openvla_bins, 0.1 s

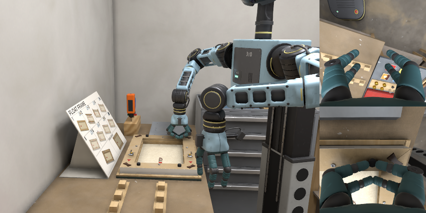R 95 165 1476, -1 97 22, 100 2 -4, 10, tips 19 -14 109, 19 12 108, -19 6 108, -19 -6 108. L 143 192 816, -1 97 22, 24 22 -95, 59, tips 18 38 131, 19 -38 131, -19 -38 131, -19 38 131. Base. Camera 503, 1 -98 -22

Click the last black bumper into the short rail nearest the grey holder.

127 129 129 128 128 128 0 128 128 128 128 128 128 128 128 128 128 128 128 128 128 128 128 128 128 136 128 128 128 128 128 128 128 128 128 128 128 128 128 128 128
